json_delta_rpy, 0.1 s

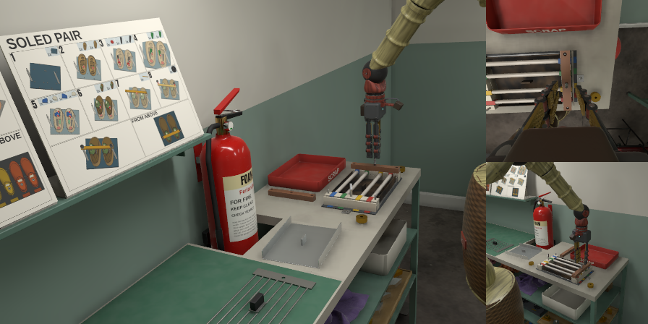R 427 -377 110, 0 -1 -100, -31 -95 1, 38. Base. Camera 462 1263 645, 25 -91 -32, -97 -23 -9

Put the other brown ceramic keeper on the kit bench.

{"arm": {"position": {"x": 0.3, "y": 0.1, "z": -8.5}}}
